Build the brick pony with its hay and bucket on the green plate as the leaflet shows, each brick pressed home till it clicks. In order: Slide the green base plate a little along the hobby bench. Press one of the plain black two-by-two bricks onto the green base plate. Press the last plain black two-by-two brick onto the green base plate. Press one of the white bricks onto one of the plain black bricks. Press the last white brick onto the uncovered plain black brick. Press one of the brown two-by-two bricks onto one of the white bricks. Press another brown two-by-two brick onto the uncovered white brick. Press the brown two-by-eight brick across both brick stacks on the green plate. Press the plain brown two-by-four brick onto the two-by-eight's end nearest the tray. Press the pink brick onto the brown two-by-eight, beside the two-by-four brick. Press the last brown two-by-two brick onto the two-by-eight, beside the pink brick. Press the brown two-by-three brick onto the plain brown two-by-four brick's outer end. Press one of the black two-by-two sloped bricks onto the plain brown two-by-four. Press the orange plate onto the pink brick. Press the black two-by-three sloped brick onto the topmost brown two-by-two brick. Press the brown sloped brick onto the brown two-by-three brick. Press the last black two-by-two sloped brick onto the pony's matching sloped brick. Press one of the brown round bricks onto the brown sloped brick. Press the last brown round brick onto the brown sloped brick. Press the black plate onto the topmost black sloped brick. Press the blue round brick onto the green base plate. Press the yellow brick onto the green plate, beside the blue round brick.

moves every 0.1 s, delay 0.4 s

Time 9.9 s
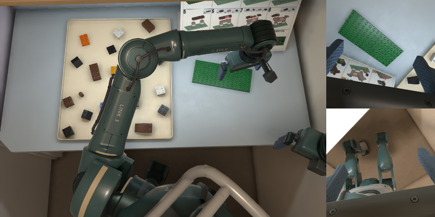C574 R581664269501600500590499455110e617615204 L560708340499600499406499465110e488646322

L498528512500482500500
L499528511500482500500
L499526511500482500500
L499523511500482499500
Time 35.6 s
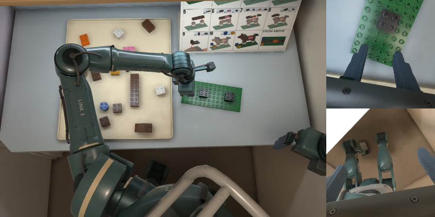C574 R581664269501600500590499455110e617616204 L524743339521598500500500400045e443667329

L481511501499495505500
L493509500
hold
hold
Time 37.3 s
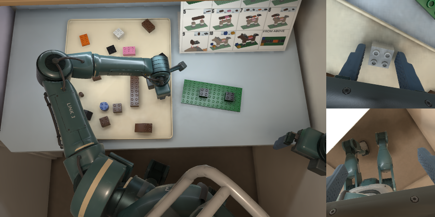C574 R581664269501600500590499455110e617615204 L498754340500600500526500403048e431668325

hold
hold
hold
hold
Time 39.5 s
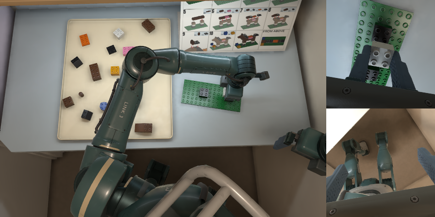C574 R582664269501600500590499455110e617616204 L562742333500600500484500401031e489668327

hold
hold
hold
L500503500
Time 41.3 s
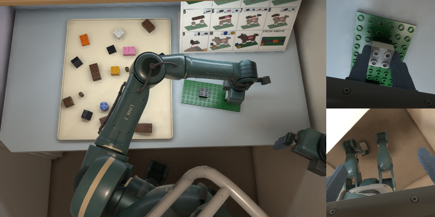C574 R581664269501600500590499455110e617615204 L563749334500600500483500401031e491671326

hold
hold
hold
L500500500500500500510
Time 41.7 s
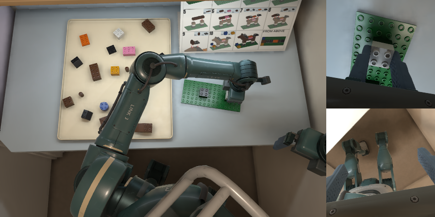C574 R581664269501600500589499455110e617615204 L563749334500600500483500401031e491671326

L500500500500500500508
hold
hold
L500494500
L499484500
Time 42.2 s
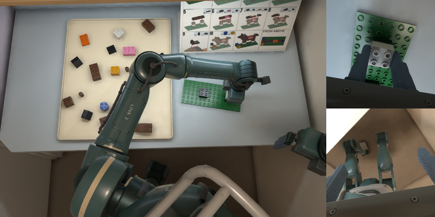C574 R581664269501600500590499455110e617615204 L563749334500600500483500401037e491671326

L494472504500501499500
L486460510500503498500
L474464518499505497509
L461484526499508496500
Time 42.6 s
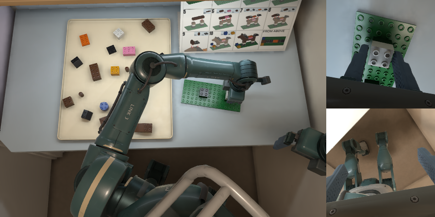C574 R581664269501600500590499455110e617615204 L563747334500600500483500401039e490669326

L452502532499510496500
L450512533498512497500
L450514532498513497500
L449514530499513498500e459508500
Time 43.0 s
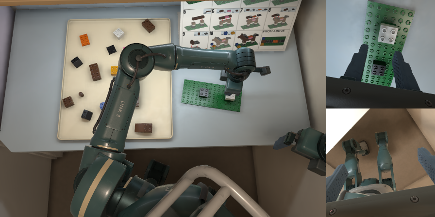C574 R581664269501600500590499455110e617615204 L557734338503600500479500402044e482663329

L447512529500512499500e461504497
L446510528500510500500
L445510528500508500500
L445510528500507501500
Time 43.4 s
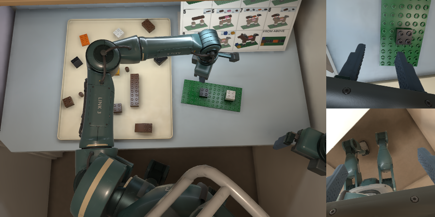C574 R581664269501600500590499455110e617615204 L533738353509599496461500408048e456667331

L446509529501507502500
L446507530502507502500
L446504531502507503500
L447501533502506503500
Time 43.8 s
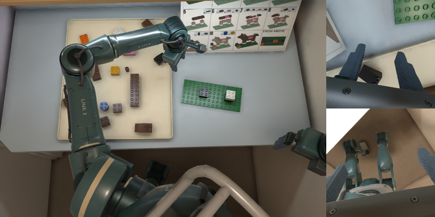C574 R581664269501600500590499455110e617615204 L512742363510599494449500414048e444669329

L449497535502506503500
L450493536502506503500e501498500
L453491535502505503500
L456492534503504503500
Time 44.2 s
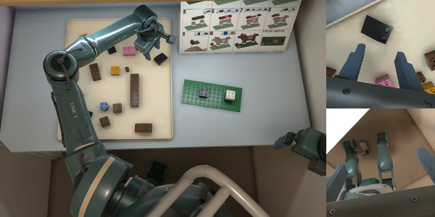C574 R581664269501600500590499455110e617615204 L488745376506600495440500420048e434672326

L465498527502503502500
L479505517501502501500
L491507509501501501500
L498504503501501501500
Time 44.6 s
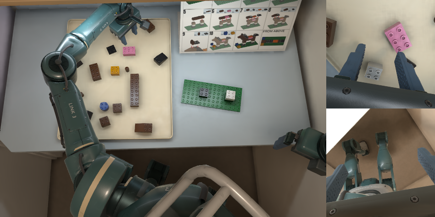C574 R581664269501600500590499455110e617615204 L464742393502600498433500426048e435672326

hold
hold
hold
L501512502500502500500
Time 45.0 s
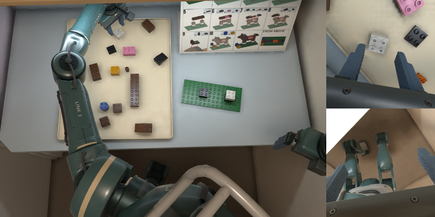C574 R581664269501600500590499455110e617615204 L456743400500600499431500428048e439675328

L502523503500503500500
L503525502500502500500
L501519501
L500512500
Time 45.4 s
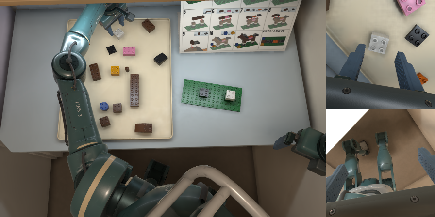C574 R581664269501600500590499455110e617615204 L456743400500600500431500428048e438675328

L500507500
hold
L500501500
L500500500500500500472
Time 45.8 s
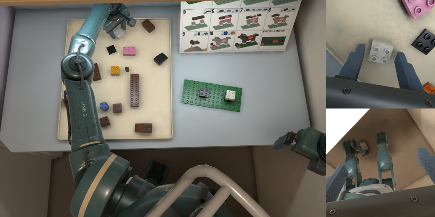C574 R581664269501600500590499455110e617615204 L456752400500600500429500430048e442680329

hold
hold
hold
hold
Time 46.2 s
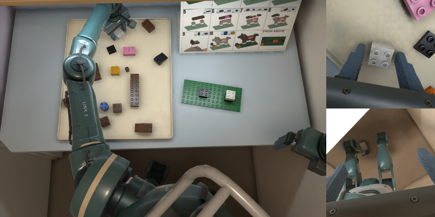C574 R581664269501600500590499455110e617615204 L456754400500600500429500430048e443681329

hold
hold
hold
L503492497
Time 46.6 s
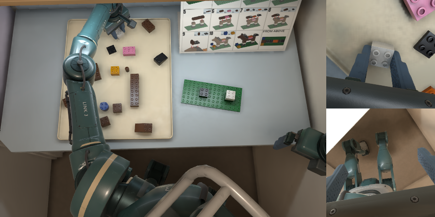C574 R581664269501600500590499455110e617615204 L456754400500600500429500430031e443681329

L509482493500499500500
L522475484500495500500
L535475474500492500500
L543478467500490500500
L546483464499489500500e493485497
L546488464499489500500e500485499
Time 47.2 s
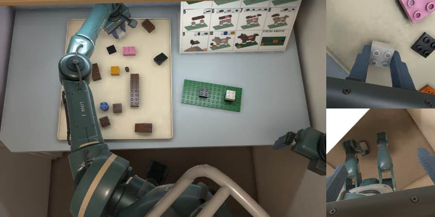C574 R581664269501600500590499455110e617615204 L459749398500600500430500429031e438676327

L547491463499489499500
L548493463499489499500
L548494463500490500500
L548496464500490500500
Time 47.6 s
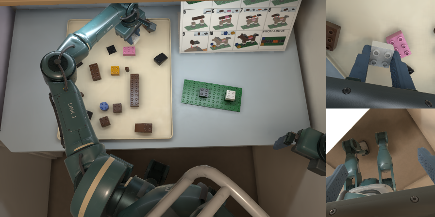C574 R581664269501600500589499455110e617615204 L475741386500600500440500420031e433670326

L548497463499489499500
L548500463499489499500
L547501463500489500500e530494506
L547503463500489500500
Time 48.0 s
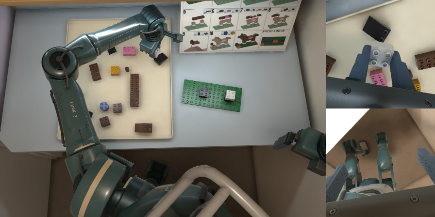C574 R581664269501600500590499455110e617616204 L496738370500600500453500412031e436667327

L548505463500489500500
L543510467499490499500
L538513471499492499500
L526513480
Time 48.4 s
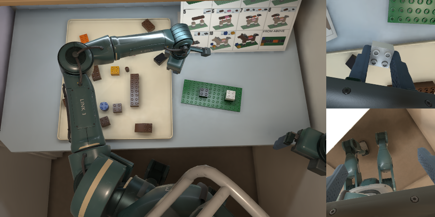C574 R581664269501600500590499455110e617616204 L519737353500600500470500405031e452664330

L515512489500498500500
L505508496
hold
hold
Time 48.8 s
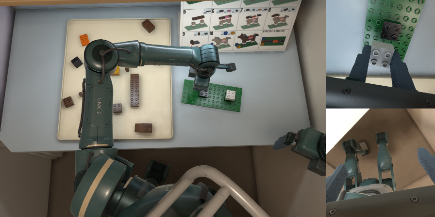C574 R581664269501600500590499455110e617616204 L537742339500600500483499402031e466667331

hold
L500503500
L500506500
L500507500
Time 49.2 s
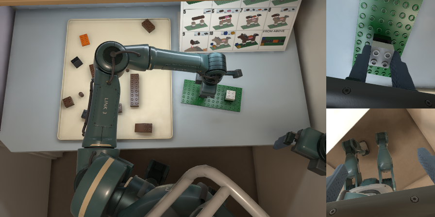C574 R581664269501600500590499455110e617616204 L539745337500600500484500401031e467668331

L500506501
L500506501
L500506500
L499506500
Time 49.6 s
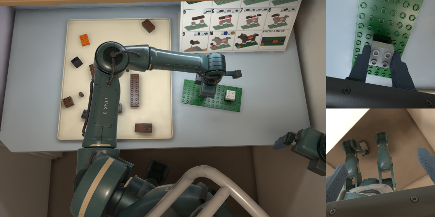C574 R581664269501600500590499455110e617616204 L539746337500600500484499401031e467668331

L498508499
L497511499500500501500
L497512499
hold
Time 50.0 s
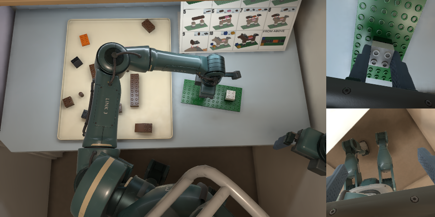C574 R581664269501600500590499455110e617616204 L539748337500600500484500401031e468670331

L497510499
L498506499
L499501500500500500500
L500500500
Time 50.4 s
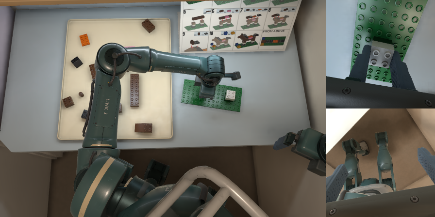C574 R581664269501600500590499455110e617616204 L539749337500600500484500401031e468670331

hold
hold
hold
L500500500500500500510
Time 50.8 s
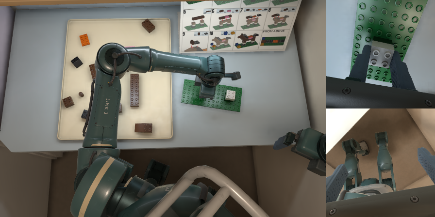C574 R581664269501600500589499455110e617616204 L539749337500600500484500401031e468670331

L500500500500500500508
hold
hold
L496496500
L491488501
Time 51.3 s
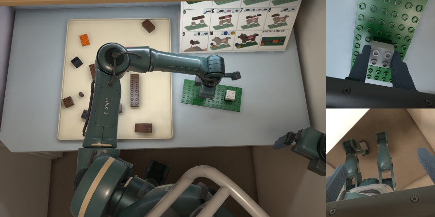C574 R581664269501600500590499455110e617616204 L539749337500600500484500401040e468670331

L477482503500498500509e477487500
L459480504500496500500e458485498
L444482503500495500500e444487494
L438486500500495500500e440492489
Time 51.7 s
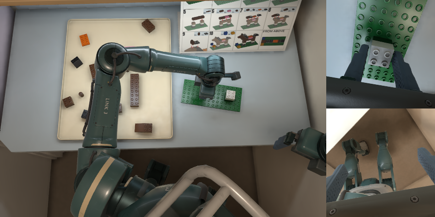C574 R581664269501600500590499455110e617616204 L539748337500600500484500401039e467670331

L438490496499495500500e437495483
L438493493499495500500
L437495491500495501500
L437497489500495501500
